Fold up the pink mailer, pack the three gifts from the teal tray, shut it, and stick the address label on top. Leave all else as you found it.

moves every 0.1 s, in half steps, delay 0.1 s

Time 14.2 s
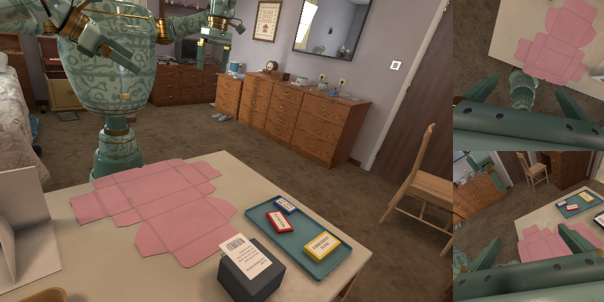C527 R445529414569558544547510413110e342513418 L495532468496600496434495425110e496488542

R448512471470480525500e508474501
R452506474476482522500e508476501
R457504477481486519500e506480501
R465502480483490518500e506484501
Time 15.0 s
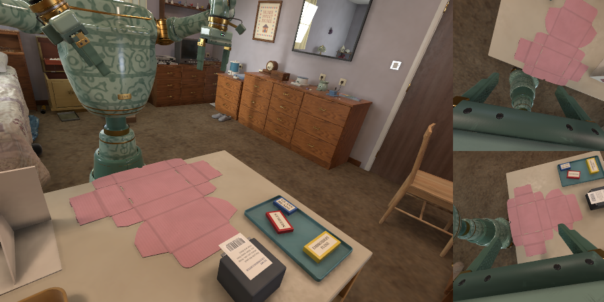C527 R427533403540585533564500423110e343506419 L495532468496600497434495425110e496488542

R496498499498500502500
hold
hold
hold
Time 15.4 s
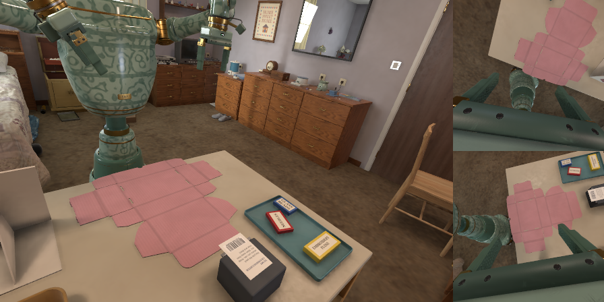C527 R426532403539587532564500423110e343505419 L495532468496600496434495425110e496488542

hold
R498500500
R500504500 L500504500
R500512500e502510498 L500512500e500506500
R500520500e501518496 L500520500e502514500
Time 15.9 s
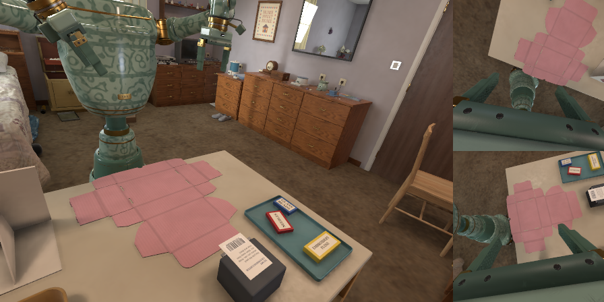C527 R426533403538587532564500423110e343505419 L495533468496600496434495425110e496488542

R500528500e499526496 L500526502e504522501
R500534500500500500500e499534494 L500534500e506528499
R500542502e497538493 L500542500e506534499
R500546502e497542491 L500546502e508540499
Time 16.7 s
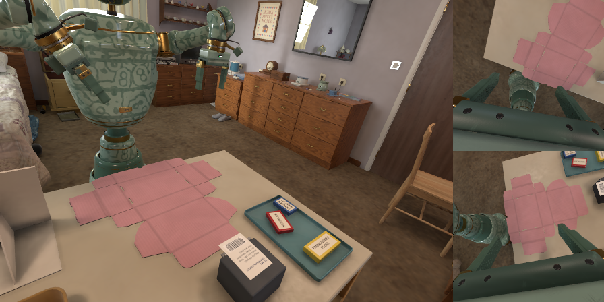C527 R426550403538587533564501423110e342520416 L495550468496600497434495425110e499501542

R500532500e499536492 L500532500e508534499
R500532502e497536491 L500534500e510534500
R500534500e497536491 L500534500e510534502
R500536500e497538491 L500536502e510534502
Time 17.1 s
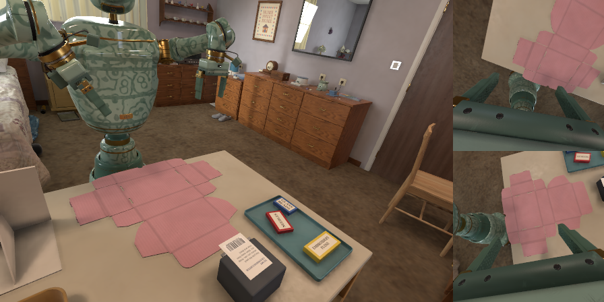C527 R426558403538586533564501423110e341529414 L496558467496600497434495425110e501509541

R498538502e498540489 L498538502e510536500
R498540502e498544489 L498540500e512540500
R498536500e500542490 L500536500e512538500
R500532500e500538490 L500532502500500502500e510536500
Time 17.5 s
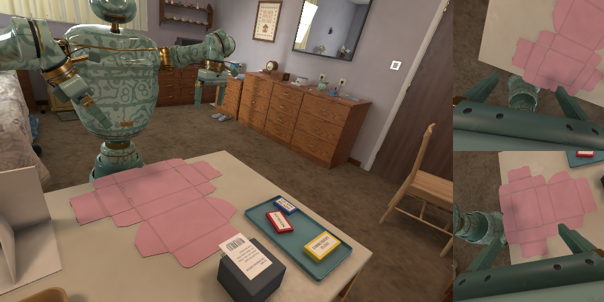C527 R426566402538586533564501423110e340537412 L495566467496600497434495425110e503517541

R500538502e500542488 L500538502e512540500
R500544502e498548488 L500544500e514544498
R500542500e500548488 L500542500e513544496
R498538500e500544488 L500536500e512540498
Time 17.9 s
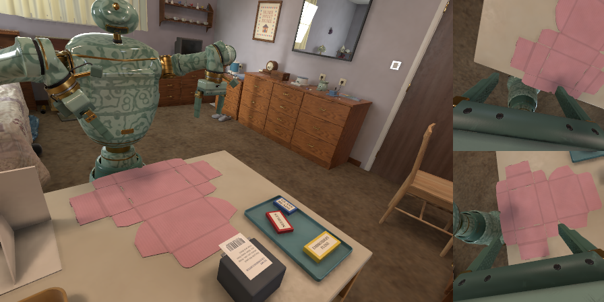C527 R426575402538586533564501423110e340547410 L496575467495600497434495425110e506526541

R498540502e500544488 L498540502e515542496
R500540502e500544488 L498542502e513542496
R500542500500500502500e500546488 L500542500e515542496
R500542502e500548488 L500542502e515544496
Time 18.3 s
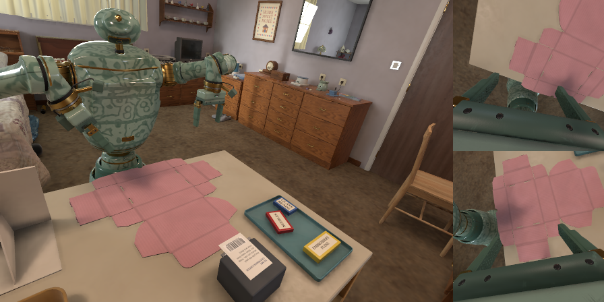C527 R426584402538586533564501423110e339557407 L496584467495600497434495425110e509535540

R498540502e498546488 L500538502e515544496
R498540502e496546487 L500540502e515544496
R498544502e498552488 L498544502e515546494
R500538502e500548488 L498538500e515542494
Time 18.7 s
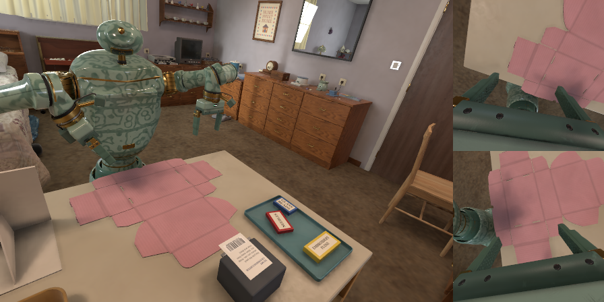C527 R426593402537587533564501423110e339567405 L496593468495600497433495426110e512544540

R500536502e498544488 L500536500e513540496
R498542502e498548488 L498542502e515546496
R500540502e498548488 L500540502e515544496
R498538502e498548488 L500538502e515544496
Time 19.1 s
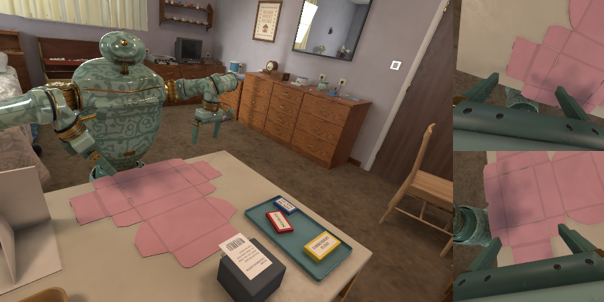C527 R426602402538587533564501423110e339577402 L495602467495600497434495425110e515554539

R498536502e498548488 L497536504e515544496
R498532502e500546488 L498534502e515542494
R500524502e502540488 L498524502e513534496
R497516504498500498500e499528492 L497514504500500498500e509524497
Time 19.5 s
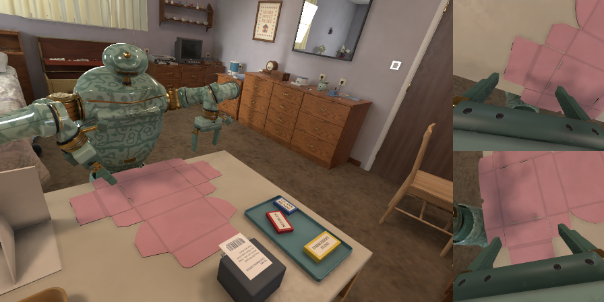C527 R426610402538587533564501423110e339587399 L495610468495600497434495425110e519563538

Re499516496 L497506504
L498500502498500500500
hold
hold
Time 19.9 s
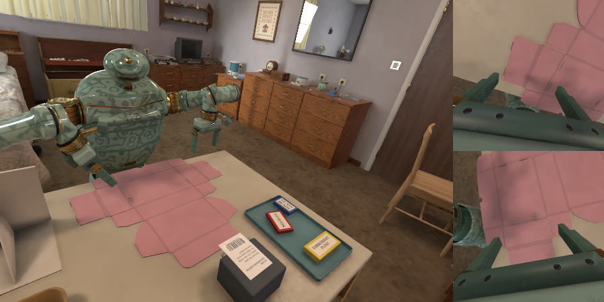C527 R426611403539587532564500423110e338591398 L495611468496600496434495425110e520566538

hold
hold
R518498511502500498496 L507502479500500500496
R541498523505500495488 L516502454500500500490
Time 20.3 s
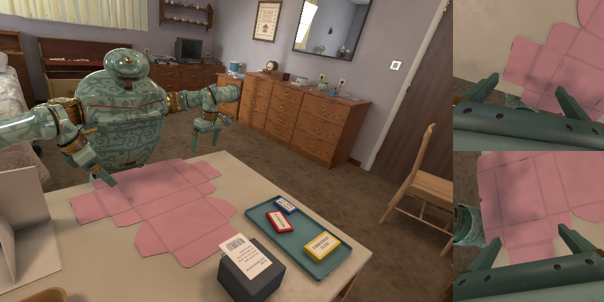C527 R426611403539586532564500423110e338591398 L495611468496600496434494426110e520566538

R561498534507500493500 L523504431
R574496542507500493493 L528506415500500500493
R582498546505500493500 L528520411
R584502544506500491492 L526534417500500498497
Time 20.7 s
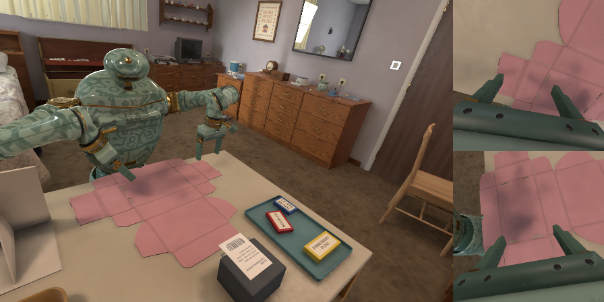C527 R440610411542583536565501424091e348593397 L500612452495600497433495426093e516566526

R584508544506500491500 L520538436
R578516543508500491497 L513530459
R563518536508500491500 L507516481
R543516523505500493500 L503506494
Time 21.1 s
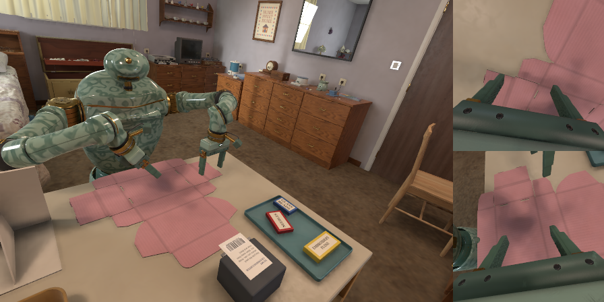C527 R458613420546579541565501424080e363597397 L504619440496600498433496426090e511569513

R520508511503500494500
hold
hold
hold
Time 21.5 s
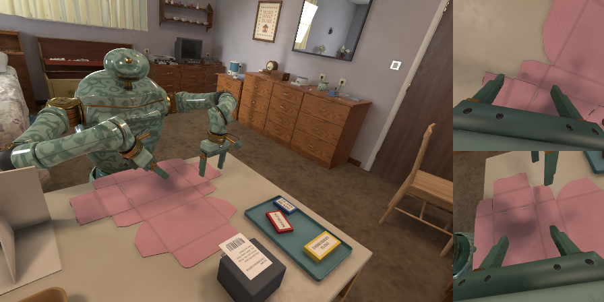C527 R462615422549577542565500424080e367600398 L504619439496600497433495426090e511570513

hold
hold
R498498502 L498496502
hold
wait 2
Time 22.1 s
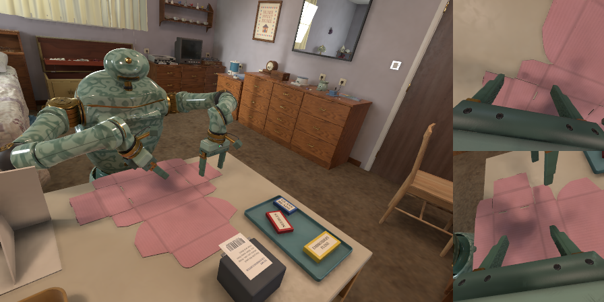C527 R462615422549577542565500424080e367600397 L504619439496600497433495426090e511570513

R497520495
R493544491 L500502502
R492568489 L496514497
R494580489 L493526495
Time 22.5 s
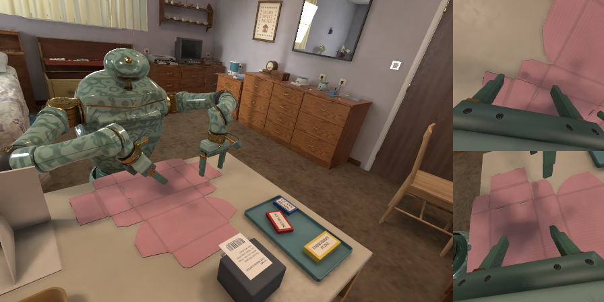C527 R461621421549577542565500424080e365602398 L504620439496600497433495426090e511570513

R495570493 L491540492
R496550497 L491552492
R498530500 L491558492
R500520500 L493556495
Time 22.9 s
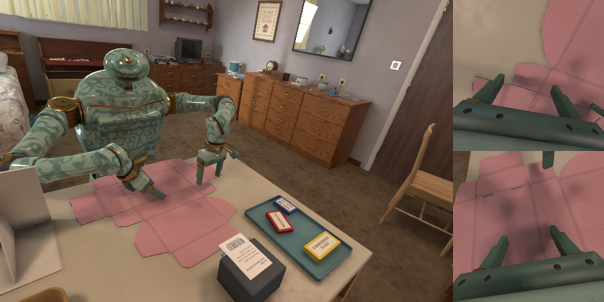C527 R460635420548577542565500424080e362609398 L503630437496600497433495425090e512575511

R500516500 L494544497
R500514502 L496530499
R500514502 L498516502
hold
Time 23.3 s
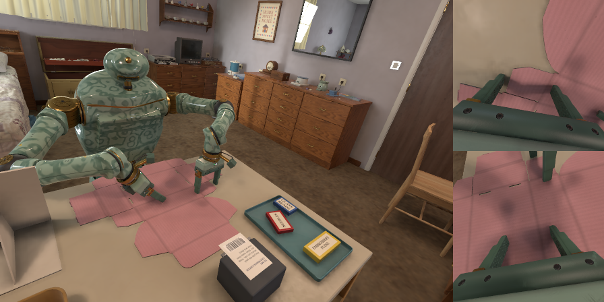C527 R460637419549576542565499424080e362611399 L502637437497600497433496426090e512580510

hold
L493508495
R500514502 L485506490
L480504485
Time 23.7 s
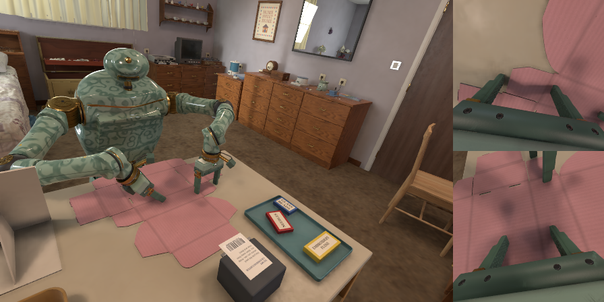C527 R460637419549576542565499424080e362611399 L502637437498600498433497426091e512580510

L477500482
L484494487
R501516504500500502500 L487488490
L487478492
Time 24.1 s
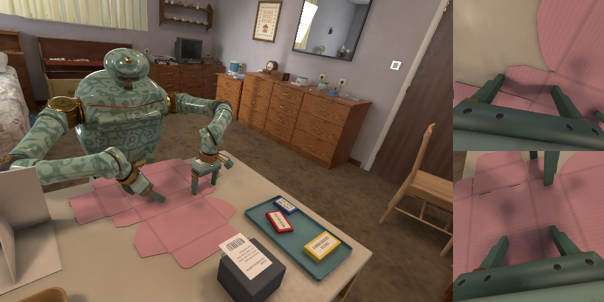C527 R460637419549576542565499424080e361611399 L499637435498600498433497426093e510580507

L485472492
L484470489
L482468487
R503514505 L477468482
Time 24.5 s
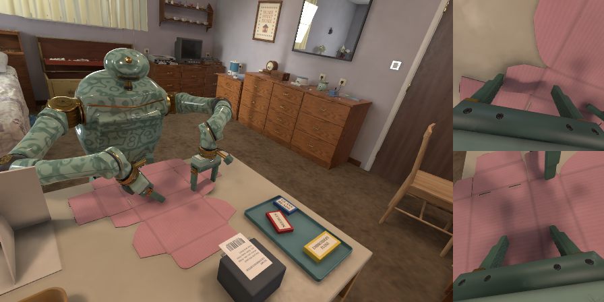C527 R460637419549576542565499424080e361611399 L498631434498600498433497426093e509577507

L473472479
L468476475
L464480472
L457486467492500509500
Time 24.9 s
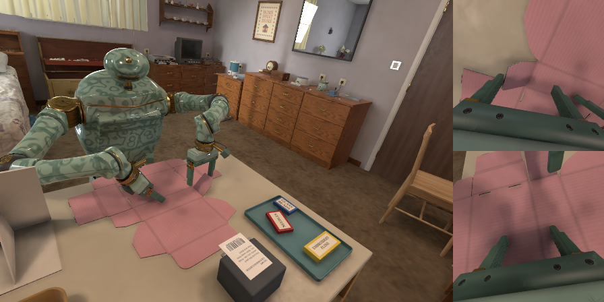C527 R460637419549577541565499424080e361611399 L495624431499600499433498426093e505572503

L455492464488500514478
L459502467485498520500
L468516473484498522478
L479524482482498521500
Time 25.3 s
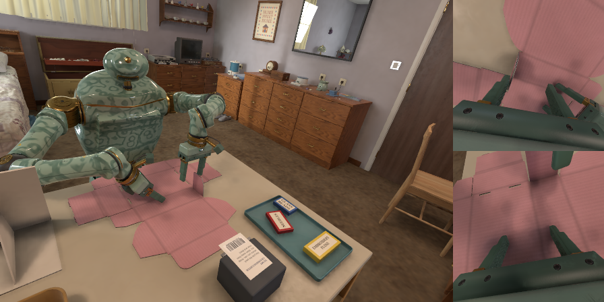C527 R460637419550576542565499424080e361611399 L486619425491599493433489426056e501571500

L486526488480498521496
L487536490485500520500
L486534488485500518500
L486530488488500514500
